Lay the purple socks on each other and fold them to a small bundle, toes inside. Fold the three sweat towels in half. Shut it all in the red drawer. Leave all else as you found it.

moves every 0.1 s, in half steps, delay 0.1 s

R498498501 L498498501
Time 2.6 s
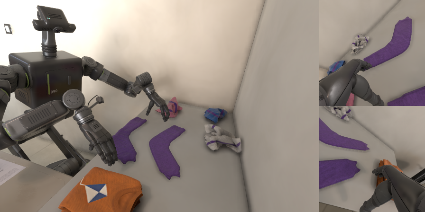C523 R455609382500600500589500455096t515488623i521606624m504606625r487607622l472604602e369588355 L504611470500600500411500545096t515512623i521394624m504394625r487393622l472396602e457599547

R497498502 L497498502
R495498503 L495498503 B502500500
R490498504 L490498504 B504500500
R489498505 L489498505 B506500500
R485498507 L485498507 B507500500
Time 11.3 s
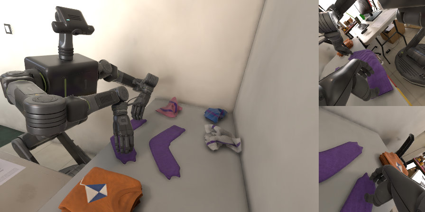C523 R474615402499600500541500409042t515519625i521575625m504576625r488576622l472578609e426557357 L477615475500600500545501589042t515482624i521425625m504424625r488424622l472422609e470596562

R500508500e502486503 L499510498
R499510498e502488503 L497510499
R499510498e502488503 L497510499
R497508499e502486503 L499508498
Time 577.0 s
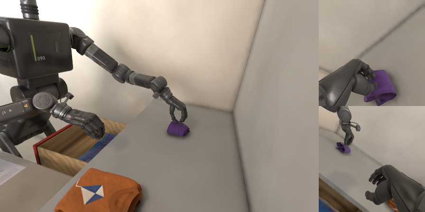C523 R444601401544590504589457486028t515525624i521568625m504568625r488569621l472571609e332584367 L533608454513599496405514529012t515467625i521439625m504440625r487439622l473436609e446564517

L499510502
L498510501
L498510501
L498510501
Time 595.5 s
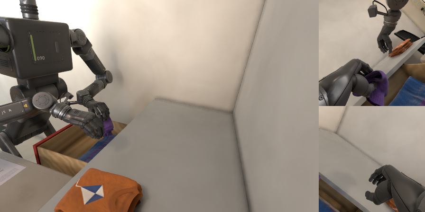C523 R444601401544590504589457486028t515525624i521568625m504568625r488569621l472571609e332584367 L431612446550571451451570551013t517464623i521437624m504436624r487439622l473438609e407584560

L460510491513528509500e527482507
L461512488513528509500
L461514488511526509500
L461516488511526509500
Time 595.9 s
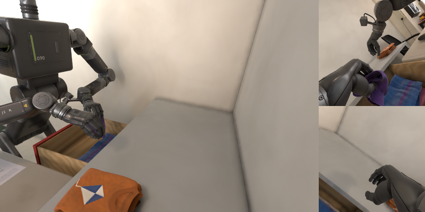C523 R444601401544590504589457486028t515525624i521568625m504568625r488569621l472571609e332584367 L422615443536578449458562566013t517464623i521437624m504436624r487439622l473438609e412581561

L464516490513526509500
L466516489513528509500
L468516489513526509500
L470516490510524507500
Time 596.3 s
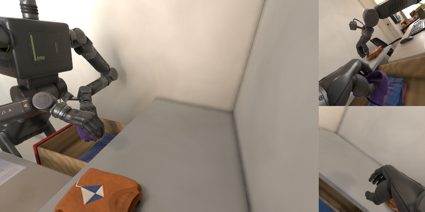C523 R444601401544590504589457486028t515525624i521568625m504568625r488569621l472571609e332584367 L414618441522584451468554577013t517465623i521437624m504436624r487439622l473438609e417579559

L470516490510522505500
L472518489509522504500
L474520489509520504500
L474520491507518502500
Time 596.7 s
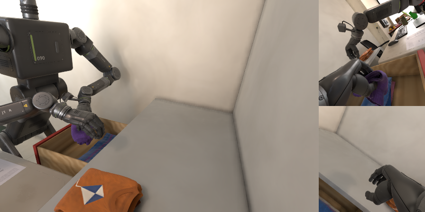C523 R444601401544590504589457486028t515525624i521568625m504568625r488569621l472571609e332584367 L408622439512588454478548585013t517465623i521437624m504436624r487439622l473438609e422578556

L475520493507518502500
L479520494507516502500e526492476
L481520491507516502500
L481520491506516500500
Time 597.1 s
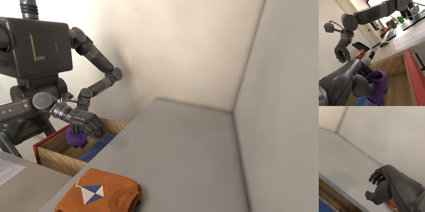C523 R444601401544590504589457486028t515525624i521568625m504568625r488569621l472571609e332584367 L403627438506590457488543589013t517464623i521437624m504436624r487439622l473438609e426577551

L483520492506514500500
L486518494506512500500
L486518496504512501500
L489516497504512501500
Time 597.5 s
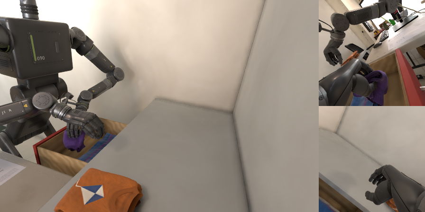C523 R444601401544590504589457486028t515525624i521568625m504568625r488569621l472571609e332584367 L399631436502592460496540592013t517464623i521437624m504436624r487439622l473438609e429576547

L490514495504510501500
L494508495
hold
hold
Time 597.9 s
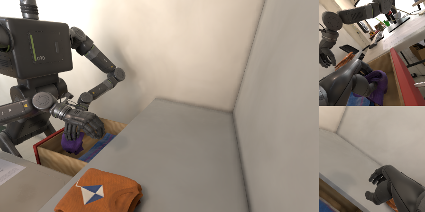C523 R444601401544590504589457486028t515525624i521568625m504568625r488569621l472571609e332584367 L397633436500593462501538593013t517464623i521437624m504436624r487439622l473438609e431576544

hold
L501498502
hold
hold
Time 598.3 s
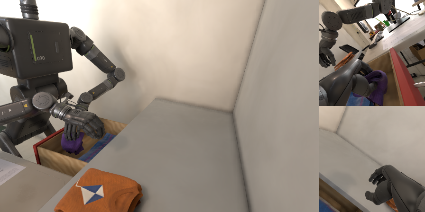C523 R444601401544590504589457486028t515525624i521568625m504568625r488569621l472571609e332584367 L397633436500593462501538593013t517464623i521437624m504436624r487439622l473438609e431576545

L500498500
hold
hold
hold
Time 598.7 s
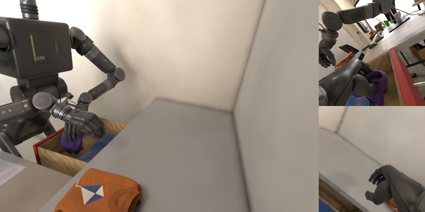C523 R444601401544590504589457486028t515525624i521568625m504568625r488569621l472571609e332584367 L397633436500593462501538593013t517464623i521437624m504436624r487439622l473438609e431576545

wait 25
L500502500
L502506499
L502508499501502502500
L504510499
L504512501
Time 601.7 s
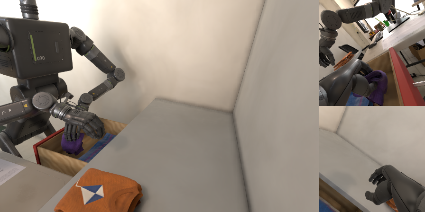C523 R444601401544590504589457486028t515525624i521568625m504568625r488569621l472571609e332584367 L397635436499593463502537593013t517464623i521437624m504436624r487439622l473438609e431576544

L504512501502500499500
L502510499
L502510499
L502510501
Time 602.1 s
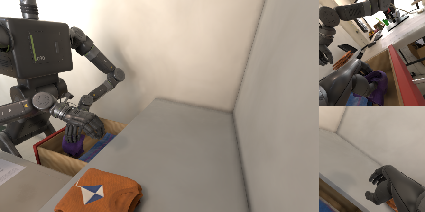C523 R444601401544590504589457486028t515525624i521568625m504568625r488569621l472571609e332584367 L398637436499593463502537593013t517464623i521437624m504437624r487439622l473438609e430577544

L502510501
L502512501
L502512501502500499500
L503510503
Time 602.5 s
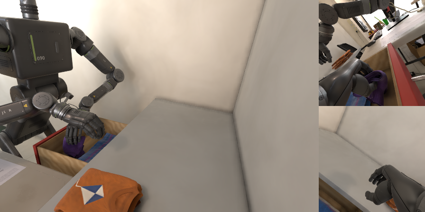C523 R444601401544590504589457486028t515525624i521568625m504568625r488569621l472571609e332584367 L398640436499593464501536593013t517464623i521437624m504437624r487439622l473438609e429578544

L501510504
L502510506
L502510508
L505508509
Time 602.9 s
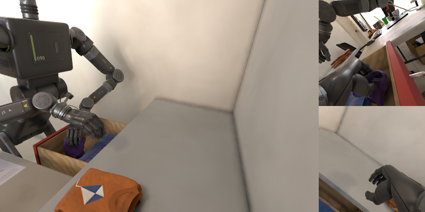C523 R444601401544590504589457486028t515525624i521568625m504568625r488569621l472571609e332584367 L399642437499593464502536593013t517464623i521437624m504437624r487439622l473438609e428578545

L503508510
L503506510
L503506510
L503506510
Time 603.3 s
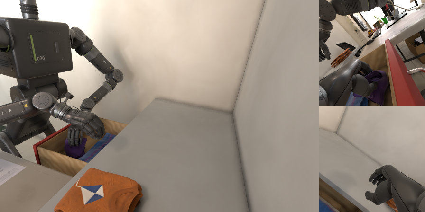C523 R444601401544590504589457486028t515525624i521568625m504568625r488569621l472571609e332584367 L399644439499593464502536593013t517464623i521437624m504437624r487439622l473438609e427579547

L503506510
L503506512
L503506512
L501506510
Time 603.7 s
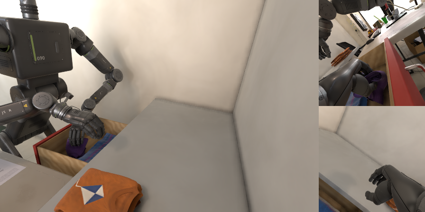C523 R444601401544590504589457486028t515525624i521568625m504568625r488569621l472571609e332584367 L400645441499593464502536593013t517464623i521437624m504437624r487439622l473438609e426579549

L501506510
L503506512
L503506512
L503504510
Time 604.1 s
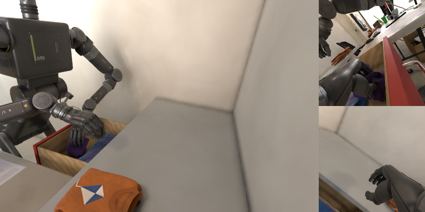C523 R444601401544590504589457486028t515525624i521568625m504568625r488569621l472571609e332584367 L400646443499593464502536593013t517464623i521437624m504437624r487439622l473438609e424579551

L503506510
L503506512
L503506512
L503504510
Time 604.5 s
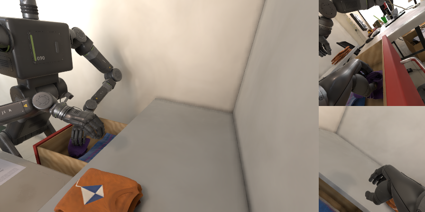C523 R444601401544590504589457486028t515525624i521568625m504568625r488569621l472571609e332584367 L400648445499593464502536593013t517465623i521437624m504437624r487439622l473438609e423579553

L503506510
L501506510
L501506510
L503506510
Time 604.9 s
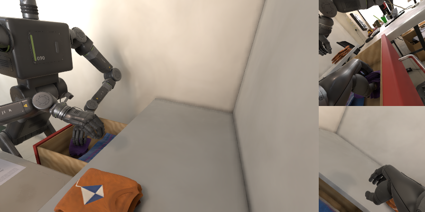C523 R444601401544590504589457486028t515525624i521568625m504568625r488569621l472571609e332584367 L400649447499593464502536593013t517465623i521437624m504437624r487439622l473438609e422579554

L503506512
L503506512
L501506512
L503506510
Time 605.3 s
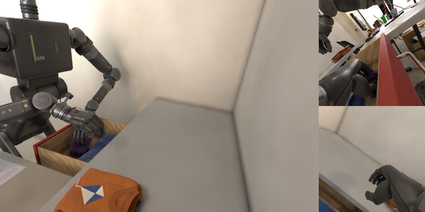C523 R444601401544590504589457486028t515525624i521568625m504568625r488569621l472571609e332584367 L401650449499593464502536593013t517465623i521437624m504436624r487439622l473438609e420579556

L503504510
L502502508
hold
hold
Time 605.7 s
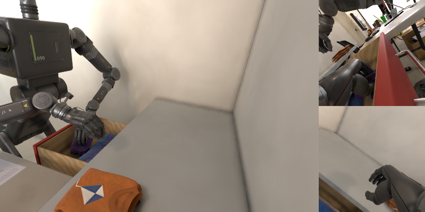C523 R444601401544590504589457486028t515525624i521568625m504568625r488569621l472571609e332584367 L401651451499593464502536593013t517465623i521437624m504436624r487439622l473438609e419578558

hold
hold
hold
L501502498
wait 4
L501498502
L501498504
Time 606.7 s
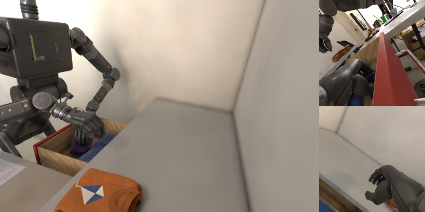C523 R444601401544590504589457486028t515525624i521568625m504568625r488569621l472571609e332584367 L401651450499593464502536593013t517465623i521437624m504436624r487439622l473438609e419579557

hold
L501498504
L499498504
L500498506t499495499i499503500m500502500r500500499l500499500
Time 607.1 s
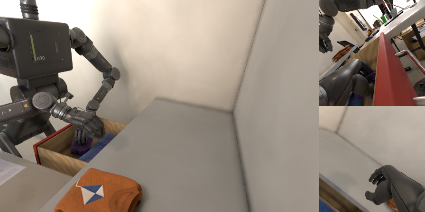C523 R444601401544590504589457486028t515525624i521568625m504568625r488569621l472571609e332584367 L401651451499593464502536593013t517465623i521437624m504436624r487439622l473438609e419578558

Lt498503501i500499501m500498501r500495500l500495500
L502498506t498510501i500494501m500495501r500491500l500491500
L502498506t498507501i500496501m500497501r500494500l500494500
L502498506t498512500i500491500m501492500r500492500l500491500
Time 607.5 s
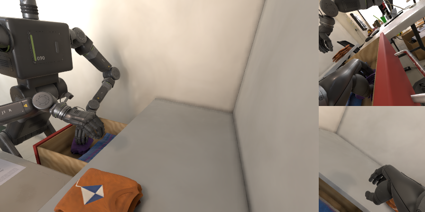C523 R444601401544590504589457486028t515525624i521568625m504568625r488569621l472571609e332584367 L401650452499593464502536593025t516473624i521433625m504433625r487432622l473431609e419578559

L501496504t499505500i500497500m500498500r500499500l500498500
L501496504t499507500i500494500m500494500r500494500l500494500
L501496504t500501500i500499500m500499500r500498500l500498500
L502498506t500506500i500494500m500493500r500492500l500493500
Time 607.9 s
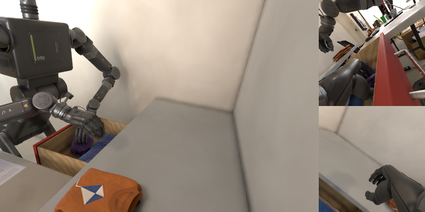C523 R444601401544590504589457486028t515525624i521568625m504568625r488569621l472571609e332584367 L401650453499593464502536593037t515480624i521427626m504427625r487427622l473425609e419577560

L500498506t500501500i500498500m500498500r500498500l500498500
L500498506t500506500i500493500m500493500r500493500l500493500
L502496506t500501500i500498500m500499500r500499500l500498500
L502496506t500507500i500493500m500493500r500493500l500494500
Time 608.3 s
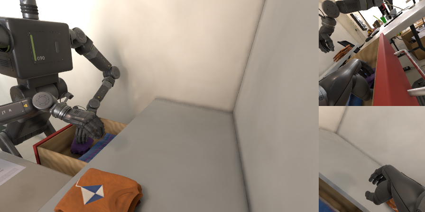C523 R444601401544590504589457486028t515525624i521568625m504568625r488569621l472571609e332584367 L401650455499593464502536593047t515484624i521422626m504422625r487421622l473419610e418577561

Lt500502500i500499500m500499500r500499500l500499500
L501498504t500507500i500494500m500493500r500493500l500494500
L501498504t500502500i500499500m500499500r500499500l500499500
L499498504t501507500i500493500m500493500r500493500l500494499
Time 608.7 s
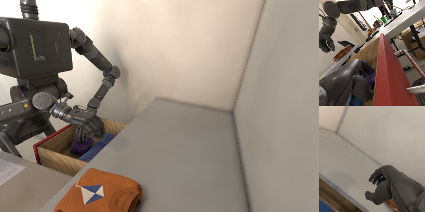C523 R444601401544590504589457486028t515525624i521568625m504568625r488569621l472571609e332584367 L401649456499593464502536593057t514489624i521417626m504417625r487417622l473414610e418576562

L499498504t501502500i500498500m500498500r500498499l500499500
L501498504t500507500i500493500m500493500r500493499l500496499
L501498504t500502500i500498500m500498500r500498500l500498500
L501498504t500507500i500493500m500493500r500493500l500496499
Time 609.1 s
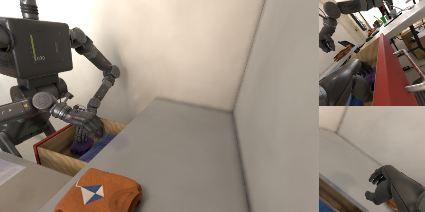C523 R444601401544590504589457486028t515525624i521568625m504568625r488569621l472571609e332584367 L401649456499593464502536593068t515494625i521412626m504412626r487411621l473411609e418576563

Lt500511500i500490500m500490500r500490500l500492497
Lt500512500i500488500m500488500r501489500l500491496
L500498500r500492500l500492497
Lr500496500l499493497
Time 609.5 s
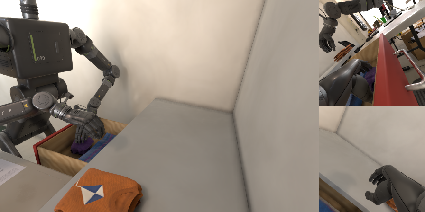C523 R444601401544590504589457486028t515525624i521568625m504568625r488569621l472571609e332584367 L401649457499593464502536593091t515506625i521400626m504400626r488400622l473403606e418575563

hold
hold
hold
L502492501
L503484503500498500500
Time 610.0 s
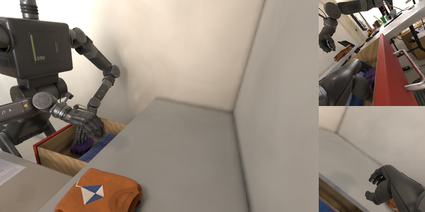C523 R444601401544590504589457486028t515525624i521568625m504568625r488569621l472571609e332584367 L401649457499593464502536593093t515507624i521399626m504399626r487399622l472399604e418575563

L503478503e514486504
L501476504500496500500e512486505
L503474503501496502500
L504474507501494502500
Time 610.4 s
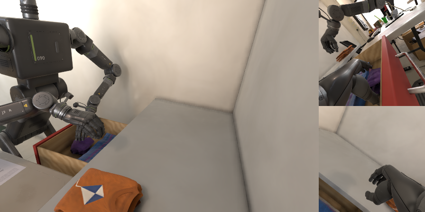C523 R444601401544590504589457486028t515525624i521568625m504568625r488569621l472571609e332584367 L402644458500593464499536593093t515507624i521399626m504399626r487399622l472399604e420572565

L504472507500494500500
L504470507500494500500t500498500i500502500m500501500r500502500l500501501
L507470508498492499500t500496501i500501500
L507468510496488499500t500499500
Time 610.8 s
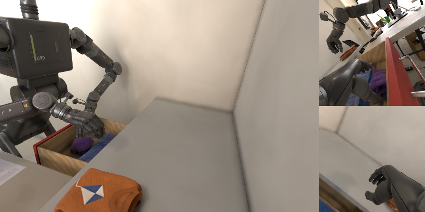C523 R444601401544590504589457486028t515525624i521568625m504568625r488569621l472571609e332584367 L403638459502593464495536593090t515505625i521401626m504400626r487400622l472400605e420570568

L507464510493484498500t500497500i500504500m500504500r500504500l500502501
L510462512491480496500m500504500r500505500l500504502
L512460513489476497500t500497500m500504500r500505500l500506503
L517460516487474498500t500495500i500505500m500506500r500505500l500503502
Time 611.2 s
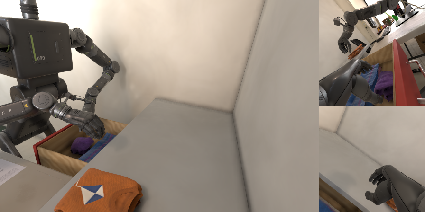C523 R444601401544590504589457486028t515525624i521568625m504568625r488569621l472571609e332584367 L405631462508591459484542589083t515502625i521405626m504404626r487405622l472404607e413569575

L519460515487474498500t500491500i500509500m500510500r500505500l500504502
L519464515487476498500t500498500i500501500m500501500r500503500l500502501e462494526
L519472513488474495500t500502500i500499500m500501500r500502500l500502501
L520480511488474495500t500498500i500502500m500504500r500506500l500507501
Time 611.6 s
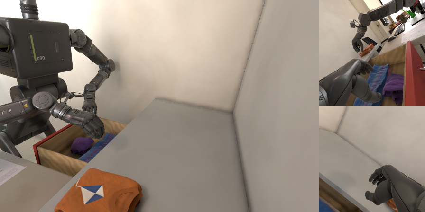C523 R444601401544590504589457486028t515525624i521568625m504568625r488569621l472571609e332584367 L409624465518587454469550581074t515498625i521408626m504409626r487409622l473408608e404568580

L519486509488474493500t500491499i500509499m500512499r500512500l500511501
L517492509489474491500t500491500i500509500m500512500r500512500l500512500
L517494509489472491500t500491500i500510500m500511500r500506500l500504500
L517496509489472491500t500490500i500512500m500505500r500505500l500504500
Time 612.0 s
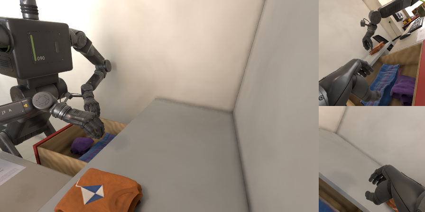C523 R444601401544590504589457486028t515525624i521568625m504568625r488569621l472571609e332584367 L413622467531582451458558570055t515489625i521418626m504421625r487421622l473421609e396570581

L517496508489474491500t500490500m500505500r500505500l500505500
L517496508491474490500t500491500m500505500r500505500l500504500
L517498508491476490500t500496500i500505500m500505500r500505500l500504500
L518498505491476490500t500496500i500505500m500505500r500505500l500505500
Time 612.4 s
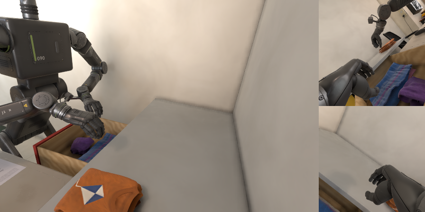C523 R444601401544590504589457486028t515525624i521568625m504568625r488569621l472571609e332584367 L416621469545576452451565558036t515479625i521428625m504428625r487426622l473424609e390574580

L518498505491476492500t500495500i500505500m500505500r500505500
L518498505491476492500t500495500i500506500m500505500r500505500l500505500
L516498504493478492500t500494500i500505500m500505500r500505500l500505500
L515500502493480492500t500494500i500506500m500505500r500505500l500505500
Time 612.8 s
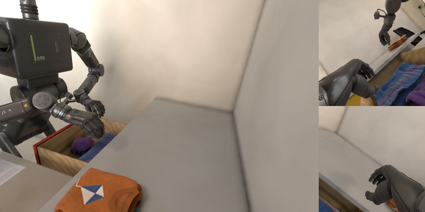C523 R444601401544590504589457486028t515525624i521568625m504568625r488569621l472571609e332584367 L420620470556570456447572545024t515474625i521435626m504434625r487433622l473431609e384578577

L515500502494482493500t500494500m500505500r500505500l500505500
L515500502494482493500t500497499m500501500r500506500l500506500
L513500502494484493500t500492498i500505499m500502499r500505500
L511500503494484493500t500495500i500504500m500505500r500504500l500504500
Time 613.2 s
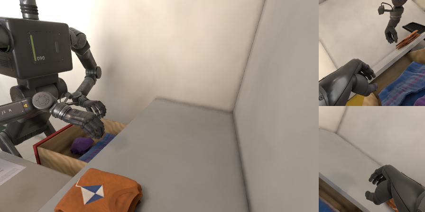C523 R444601401544590504589457486028t515525624i521568625m504568625r488569621l472571609e332584367 L423620471565565460445576535014t515468624i521440625m504437625r487439622l473437609e381582573

L511500501494486495500t500497500i500502500m500501500r500503500l500503500
L511500501495488497500t500495499i500503499m500502500
Lt500501500i500501500
L504500501499498498500t500496499i500503500m500502500
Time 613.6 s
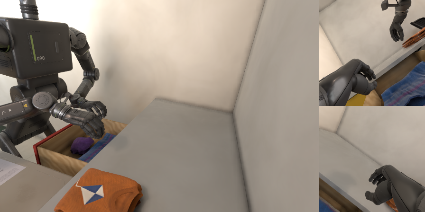C523 R444601401544590504589457486028t515525624i521568625m504568625r488569621l472571609e332584367 L425620471569562464445578528005t515462624i521444625m504440625r487442622l473440609e378584570

Lt500502501i500499501
Lt500498500i500501500
Lt500502501i500498500m500501500
Lm500501500
hold
L504498499
hold
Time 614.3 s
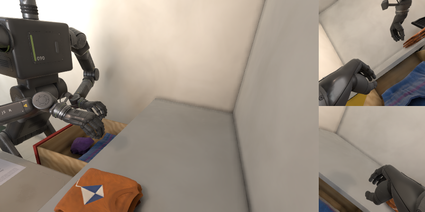C523 R444601401544590504589457486028t515525624i521568625m504568625r488569621l472571609e332584367 L425620471570562464445579528006t515463624i521443625m504442625r487442622l473440609e379584570

hold
hold
E502500
E515498
E541495
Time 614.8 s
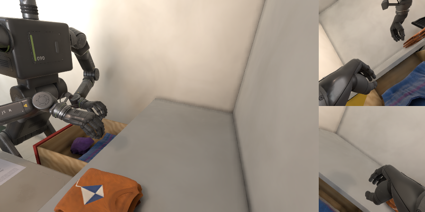C523 R444601401544590504589457486028t515525624i521568625m504568625r488569621l472571609e332584367 L425620471570562464445579528006t515463625i521443625m504442625r487442622l473440609e379584570

E574490
E606487
E630484
E643482
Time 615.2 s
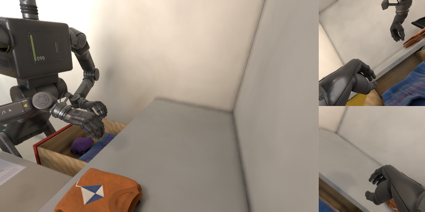C523 R444601401544590504589457486028t515525624i521568625m504568625r488569621l472571609e332584367 L425620471570562464445579528006t515463625i521443625m504442625r487442622l473440609e379584570

E646482
E637483
E617485
E588489
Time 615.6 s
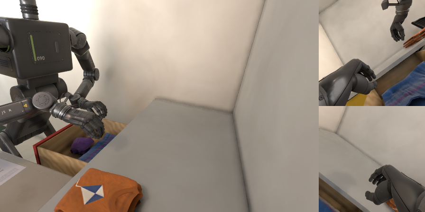C523 R444601401544590504589457486028t515525624i521568625m504568625r488569621l472571609e332584367 L425620471570562464445579528006t515463625i521443625m504442625r487442622l473440609e379584570

E552493
hold
hold
hold
